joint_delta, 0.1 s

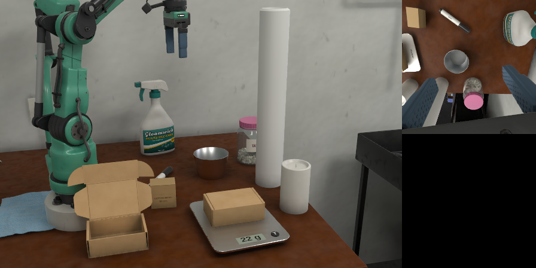R joints -23 11 59 0 90 23, 284 122 1134, 0 0 -100, 0 100 0, 76. Camera -92 -892 1293, 37 87 -33, 92 -40 -2

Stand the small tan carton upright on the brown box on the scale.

hold
